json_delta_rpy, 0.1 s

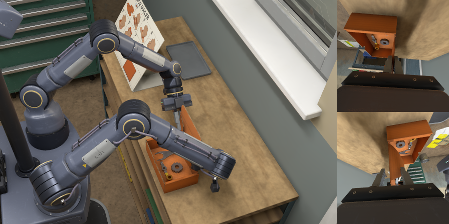R 559 -163 987, -3 70 -71, -100 -1 3, 44. L 556 10 949, -1 -71 -71, 100 1 -2, 6. Base. Camera 159 -958 2210, 22 63 -75, 95 -30 3

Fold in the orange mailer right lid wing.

{"right": {"position": {"x": 0.5, "y": -12.5, "z": 11.3}}, "left": {"grip": 0.00}}
